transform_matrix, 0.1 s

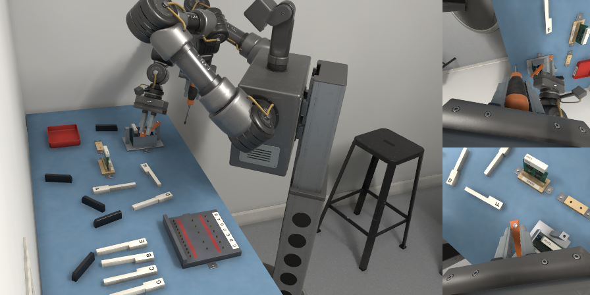R 482 -8 94, 4 48 -88, 100 -9 0, 15. L 317 -13 268, 21 -23 -95, 96 22 16, 29. Base. Camera -78 1337 892, 17 -85 -50, -96 -25 9
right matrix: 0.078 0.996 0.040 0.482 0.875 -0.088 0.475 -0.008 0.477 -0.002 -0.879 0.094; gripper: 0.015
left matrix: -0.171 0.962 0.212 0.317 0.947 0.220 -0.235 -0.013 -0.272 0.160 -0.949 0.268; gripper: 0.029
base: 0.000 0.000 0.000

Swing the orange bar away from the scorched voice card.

right matrix: -0.009 1.000 -0.007 0.471 0.893 0.011 0.451 -0.007 0.451 -0.003 -0.893 0.092; gripper: 0.000
left matrix: -0.171 0.962 0.212 0.317 0.947 0.220 -0.235 -0.013 -0.272 0.161 -0.949 0.269; gripper: 0.000
